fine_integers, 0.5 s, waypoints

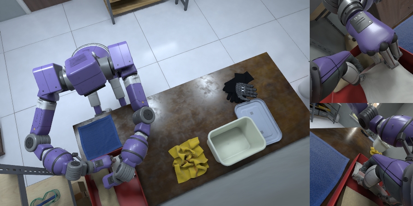R 541 -51 50, 5 13 -99, -5 99 13, 2, tips 16 40 123, 23 58 125, 6 57 124, -10 43 56. L 637 -46 51, 5 8 -100, -5 100 7, 0, tips 15 -42 122, 23 -57 125, 6 -57 124, -10 -43 55. Base. Camera 706 161 1200, -33 11 -94, 33 95 0
54147,-5133,4990,-788,30803,1961,222,1557,4035,12261,2309,5779,12450,578,5736,12394,-1001,4333,5587,63661,-4622,5092,-740,30834,1178,46,1546,-4170,12217,2300,-5702,12455,586,-5730,12404,-1010,-4347,5545,0,0,0

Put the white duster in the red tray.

54277,-6644,3169,-786,30792,1994,0,1589,4837,11942,2247,5341,12295,548,5406,12276,-999,4307,5575,63813,-6105,3192,-735,30807,1478,0,1654,-4971,11918,2297,-5219,12276,566,-5264,12202,-1009,-4286,5558,2,5,0
